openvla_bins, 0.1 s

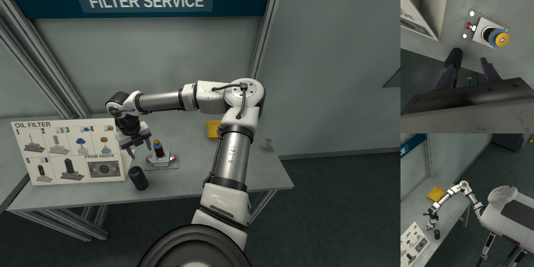R -243 74 615, 0 72 70, 78 -43 45, 61. Base. Head -5 44. Camera 666, 0 -71 -70

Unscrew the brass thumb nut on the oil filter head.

132 122 131 128 158 155 129 128 128 128 128 128
